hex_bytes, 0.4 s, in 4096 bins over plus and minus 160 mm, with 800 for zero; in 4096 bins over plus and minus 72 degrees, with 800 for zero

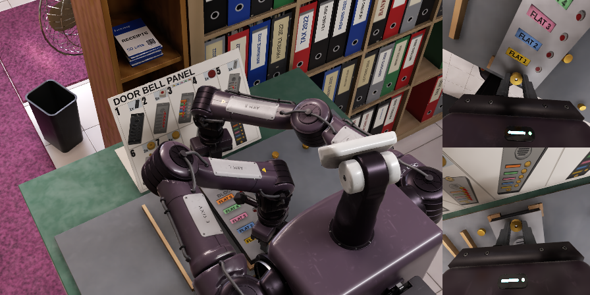R -28 1376 1081, 0 100 0, 93 0 37, 24. L 122 1378 825, 0 100 0, 55 0 83, 25. Base. Camera 1441, 0 77 64, 100 0 0

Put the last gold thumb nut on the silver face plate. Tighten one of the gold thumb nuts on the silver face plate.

7F88058027FD801D83FFA8018008007F97FAD7BFFE800800800
